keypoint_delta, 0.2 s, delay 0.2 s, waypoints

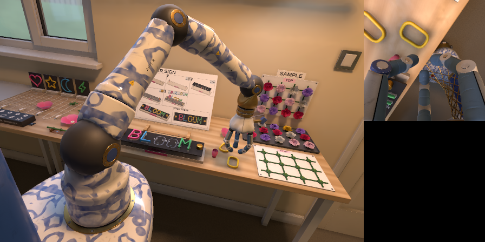R 247 447 627, 1 100 0, -23 1 -97, 22, tips 0 -19 147, 17 10 146, -16 9 146. Base. Camera 550, 4 48 88, 100 -8 0

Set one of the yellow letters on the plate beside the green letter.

R506516498502500502493499495t500500500i500500500m500500500 B500500500
